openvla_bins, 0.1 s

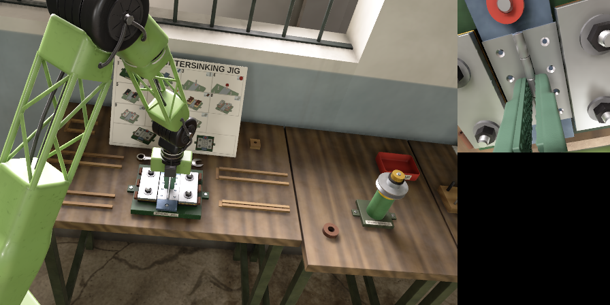R -178 105 1287, -15 72 68, 99 10 11, 7. Base. Camera 1003, 15 -72 -68

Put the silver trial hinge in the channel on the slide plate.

128 128 128 128 128 128 41 128 128 128
